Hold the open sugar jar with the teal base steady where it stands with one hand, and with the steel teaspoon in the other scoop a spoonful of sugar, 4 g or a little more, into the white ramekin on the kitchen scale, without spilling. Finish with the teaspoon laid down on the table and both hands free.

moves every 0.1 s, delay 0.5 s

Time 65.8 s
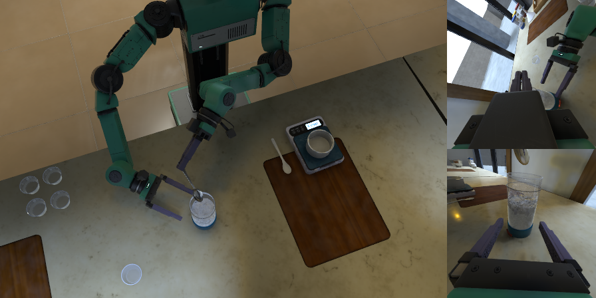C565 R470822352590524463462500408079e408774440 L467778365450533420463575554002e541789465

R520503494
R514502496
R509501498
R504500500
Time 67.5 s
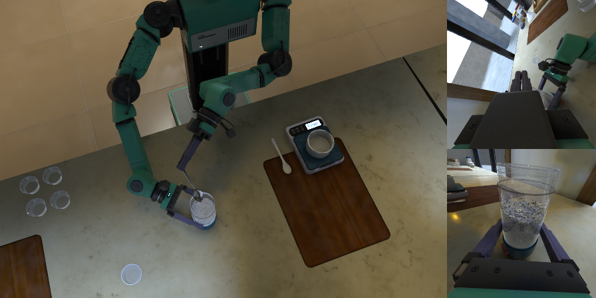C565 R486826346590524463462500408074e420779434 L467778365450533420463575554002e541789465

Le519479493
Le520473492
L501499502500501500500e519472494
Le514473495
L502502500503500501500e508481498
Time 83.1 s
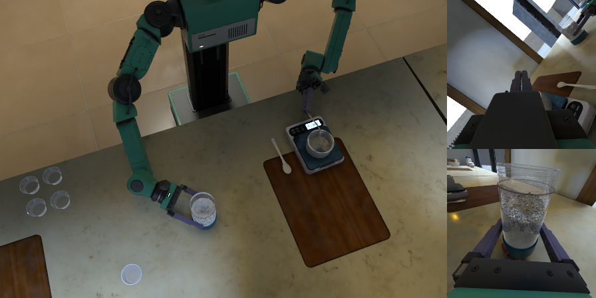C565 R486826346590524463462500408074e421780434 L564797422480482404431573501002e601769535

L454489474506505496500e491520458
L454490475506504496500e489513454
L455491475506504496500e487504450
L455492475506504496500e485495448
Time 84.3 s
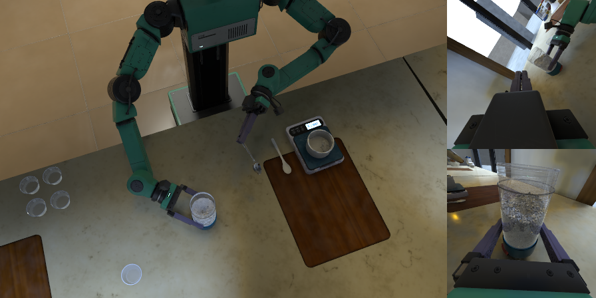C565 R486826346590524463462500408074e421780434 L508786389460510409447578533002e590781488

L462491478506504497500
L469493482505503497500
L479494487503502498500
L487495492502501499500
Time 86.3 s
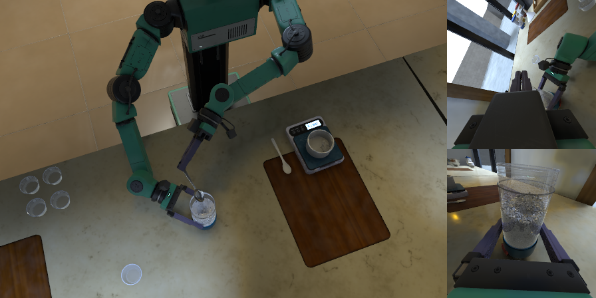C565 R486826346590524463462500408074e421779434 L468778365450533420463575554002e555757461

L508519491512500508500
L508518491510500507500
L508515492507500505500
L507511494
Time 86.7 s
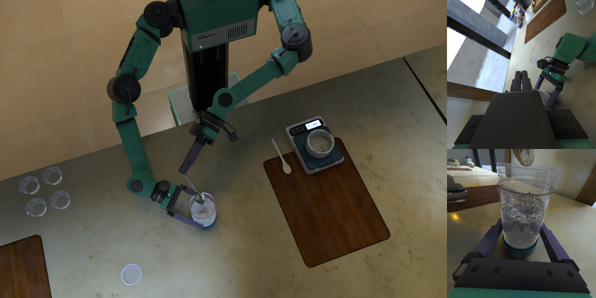C565 R486826346590524463462500408074e421779434 L469781363448537423459568560002e554757461

L505509496498499498500
L503507500494499495500
L501505502491500494500
L499502505490500494500
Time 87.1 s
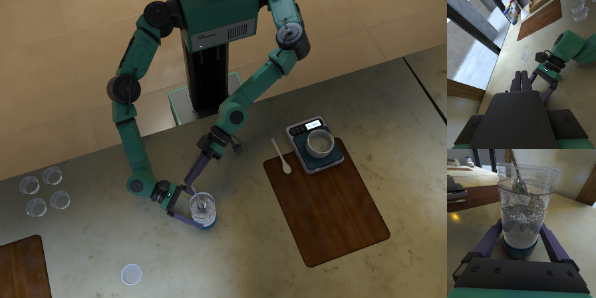C565 R486826346590524463462500408074e421779434 L472790358443543430451551571002e550754460

L496500507489500494500
L496498508489500493500
L495497509489500493500
L495498509489500493500
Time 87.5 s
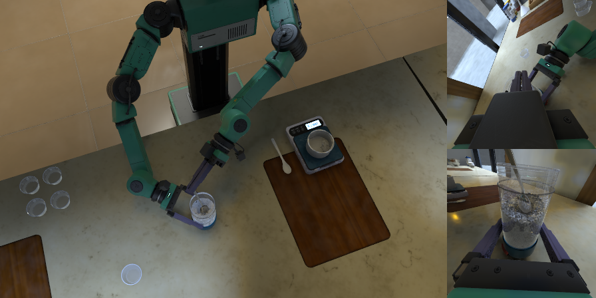C565 R486826346590524463462500408074e421779434 L474794356444543429452553570002e549757460

L495498509489500493500
L495499509488500493500
L496501509488500493500
L496502508488501493500
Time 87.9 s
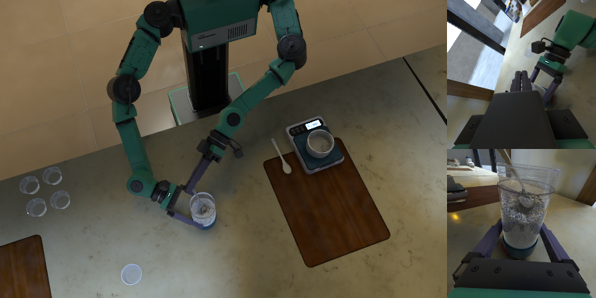C565 R486826346590524463462500408074e421779434 L473795358448537423458568561002e552768460

L496504507488501492500
L497504506488500492500
L497505505488500492500
L498505504488500492500
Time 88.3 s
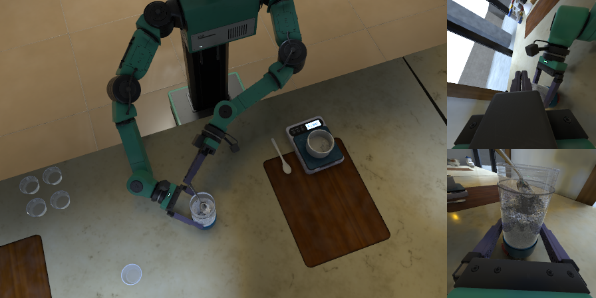C565 R486826346590524463462500408074e421779434 L470794361452530417467581548002e553776461

L499505504488500492500
L500504503488500492500
L500503503488500492500e494509503
L500502502487500492500
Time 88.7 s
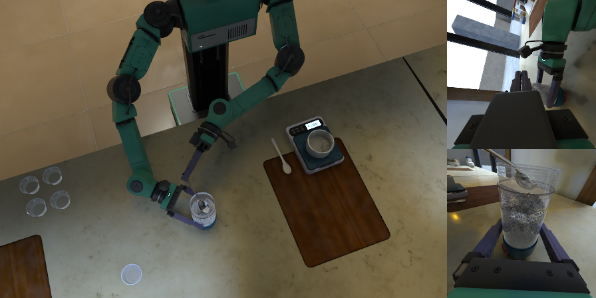C565 R486826346590524463462500408074e421779434 L469796364455520413477592533002e552783463

L500501502487501492500
L501498501488501492500
L501495500489500492500
L501493500491500493500
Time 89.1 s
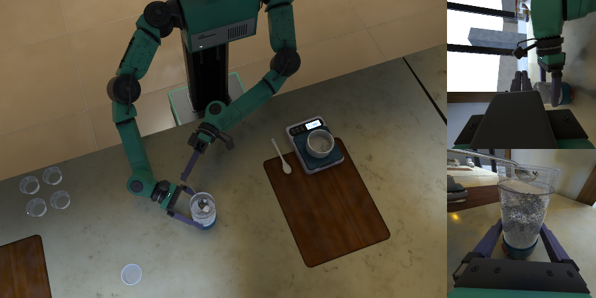C565 R486826346590524463462500408074e421779434 L468799365457510410489598516002e549790466

L501493501493500495500
hold
L501497501
hold
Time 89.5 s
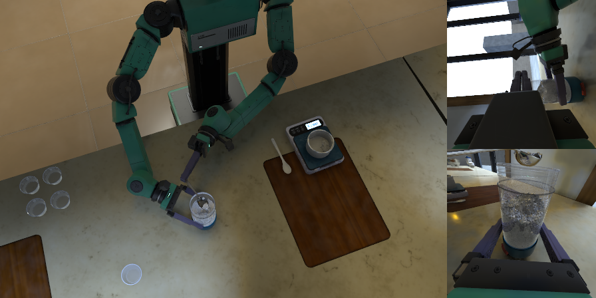C565 R486826346590524463462500408074e421779434 L468800365457498410502600497002e547792467

hold
hold
hold
hold
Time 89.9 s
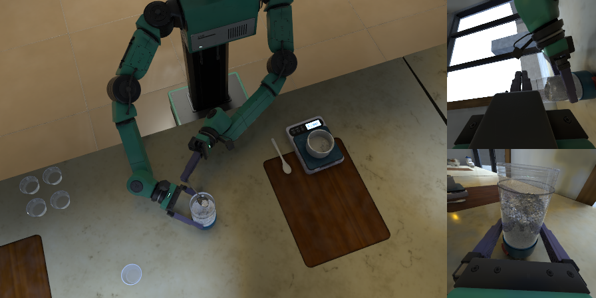C565 R486826346590524463462500408074e421779434 L468798364457492410509599487002e547791466

L500498502
hold
hold
hold
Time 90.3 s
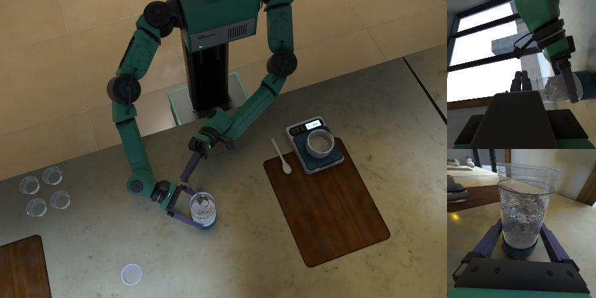C565 R486826346590524463462500408074e421779434 L468798364457492410509599487002e547791466

L504499504
L508498506
L514498509
L519498513
L525499517e530501509
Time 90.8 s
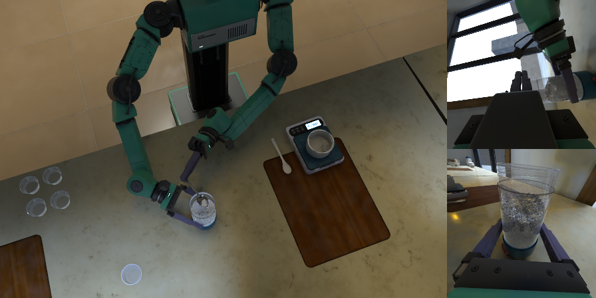C565 R486826346590524463462500408074e421779434 L468798364457492410509599487002e547791466

L530499521e534500512
L534498523e537500516
L537498524500500501500e538499520
L538499525e537498523
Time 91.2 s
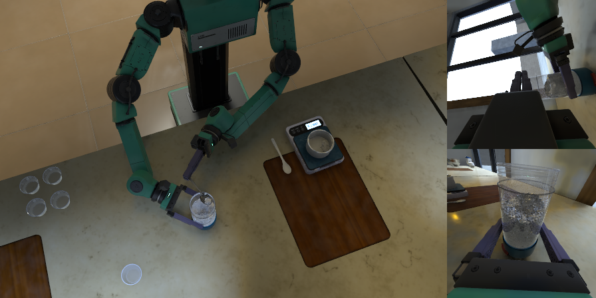C565 R486826346590524463462500408074e421779434 L471798366457493410509599488002e551792467

L537500525e534497525
L537503525e532496527
L537504524500501500500
L537507524
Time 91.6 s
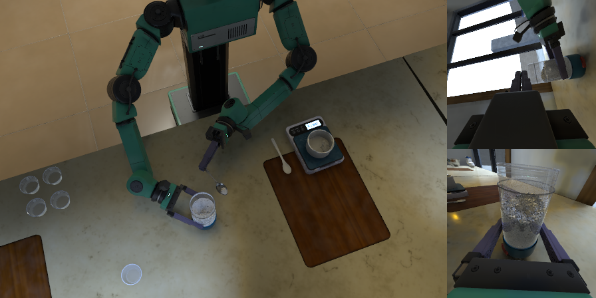C565 R486826346590524463462500408074e421779434 L484797375457493410509599488002e566793473

L536509525500500501500
L536510525
L536511524
L536512524e518482526
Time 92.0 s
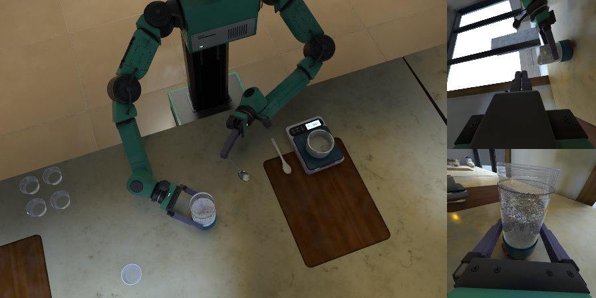C565 R486826346590524463462500408074e421779434 L500798385457493410508599488002e581791484

L536513524
L536512524
L536512524
L536512524501501500500
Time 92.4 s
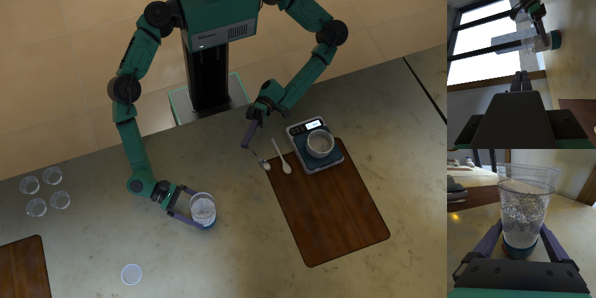C565 R486826346590524463462500408074e421779434 L516802395457493410508599488002e592788498

L536513524
L537513524
L536513524
L534511522
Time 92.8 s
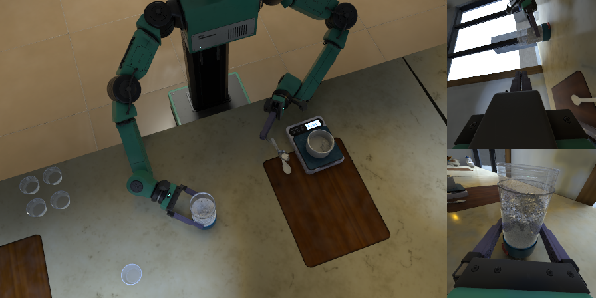C565 R486826346590524463462500408074e421779434 L532807406457493410508599488002e599781510

L532510520
L526509517
L520508514
L514505510
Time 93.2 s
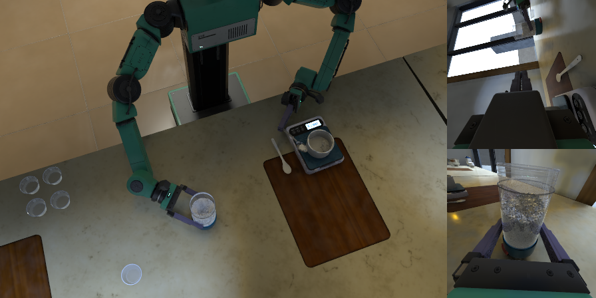C565 R486826346590524463462500408074e421779434 L547813416457494410508599489002e602775521

L509503506
L504501503
hold
L500499501
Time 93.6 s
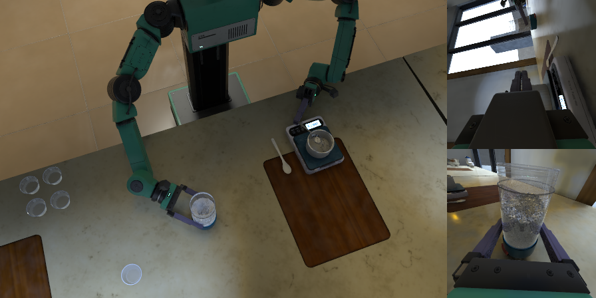C565 R486826346590524463462500408074e421779434 L561817425456494410508599489002e602771529

hold
hold
hold
hold
